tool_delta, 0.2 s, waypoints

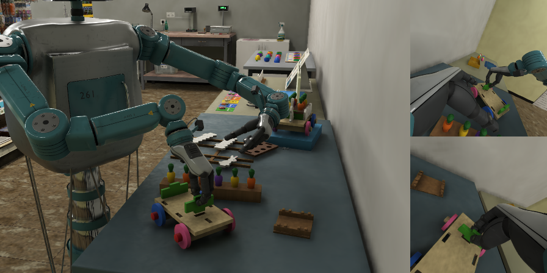R -12 453 879, 0 100 1, 56 1 -83, 3, tips 15 36 124, 24 54 126, 7 55 125. L 86 380 1067, -86 42 -28, -32 0 95, 67, tips 15 9 124, 15 -103 125, 6 -43 74. Base. Camera 1403, 0 32 95, 100 0 0

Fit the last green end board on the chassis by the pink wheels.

R501499502500500499497t501512496i498493497m499494497 L500500500500500500499t500500500i500500500m500500500 B500500500
